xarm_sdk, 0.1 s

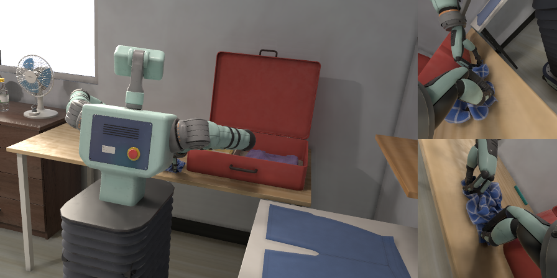R 436 -50 12, 0 0 -100, 86 50 0, 0, tips 11 36 102, 14 47 104, 4 48 104. L 439 68 10, 0 0 -100, -9 100 0, 0, tips 10 -42 100, 16 -41 103, 3 -44 103. Base. Camera -1212 -583 748, 93 21 -31, 25 -97 8
right.set_servo_cartesian([436.3, -49.9, 11.9, 179.9, 0.2, 120.2])
right.set_gripper_position(0)
right.move_thumb(11.0, 36.2, 101.9)
right.move_index(13.6, 47.3, 104.2)
right.move_middle(4.0, 48.4, 104.4)
left.set_servo_cartesian([438.8, 68.2, 10.0, -179.9, -0.1, -174.8])
left.set_gripper_position(0)
left.move_thumb(9.7, -42.3, 100.0)
left.move_index(15.6, -40.8, 102.6)
left.move_middle(3.2, -44.4, 102.9)
base.move(0.0, 0.0, 0.0)

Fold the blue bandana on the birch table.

right.set_servo_cartesian([436.7, -50.6, 9.2, 180.1, 0.3, 120.1])
right.move_thumb(15.9, 56.5, 91.5)
right.move_index(16.9, 30.7, 96.6)
right.move_middle(4.1, 40.8, 100.7)
left.set_servo_cartesian([439.5, 68.9, 7.4, -180.0, -0.1, -174.8])
left.move_thumb(15.9, -57.7, 92.0)
left.move_index(16.4, -29.2, 96.7)
left.move_middle(4.1, -38.8, 100.8)
base.move(0.0, -0.1, 0.0)
